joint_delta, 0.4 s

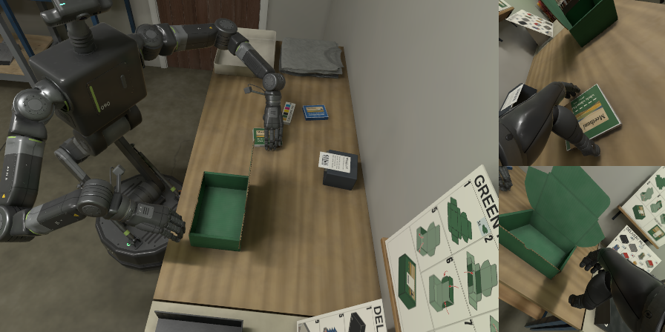R joints 48 49 -27 109 65 -74 3, 519 -223 968, 14 10 -98, 81 57 17, 63, tips 15 8 124, 21 85 126, 4 85 125, -13 86 122, -27 88 109. L joints 60 71 -70 87 109 -51 -52, 477 377 816, 0 0 -100, -59 80 0, 96, tips 15 18 120, 21 -112 121, 4 -112 123, -12 -113 118, -28 -110 98. Torso joints 264. Base. Camera 937 -470 1822, -33 52 -78, 81 58 4

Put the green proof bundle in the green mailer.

R500500500500500500500501t500500500i500500500m500500500r500500500l500499500 L500500500500500500500483t500486505i500514504m500513503r500516503l500515509 B500500500
